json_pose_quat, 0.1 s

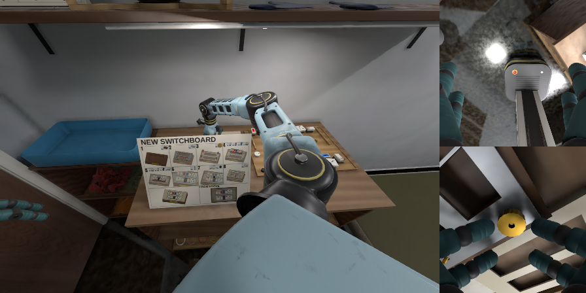R 480 -534 43, -8 -1 -100, 8 -100 1, 31, tips 19 -23 109, 19 24 109, -19 24 109, -19 -23 109. L 523 142 271, 0 0 -100, 0 -100 0, 112, tips 19 66 131, 19 -66 131, -19 -66 131, -19 66 131. Base. Head -54 46. Camera 101 -67 625, 40 -57 -72, -81 -58 0
{"right": {"position": [0.480, -0.534, 0.043], "rotation": [0.004, 0.998, 0.038, -0.040], "gripper": 0.031, "thumb": [0.019, -0.023, 0.109], "index": [0.019, 0.024, 0.109], "middle": [-0.019, 0.024, 0.109], "ring": [-0.019, -0.023, 0.109]}, "left": {"position": [0.523, 0.142, 0.271], "rotation": [0.001, -1.000, 0.000, 0.001], "gripper": 0.112, "thumb": [0.019, 0.066, 0.131], "index": [0.019, -0.066, 0.131], "middle": [-0.019, -0.066, 0.131], "ring": [-0.019, 0.066, 0.131]}, "base": [0.000, 0.000, 0.000], "head": [-0.949, 0.799]}

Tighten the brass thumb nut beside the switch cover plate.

{"right": {"position": [0.484, -0.545, 0.043], "rotation": [0.018, 0.933, 0.357, -0.040], "gripper": 0.030, "index": [0.019, 0.023, 0.110], "middle": [-0.019, 0.023, 0.110], "ring": [-0.019, -0.023, 0.108]}, "head": [-0.946, 0.799]}
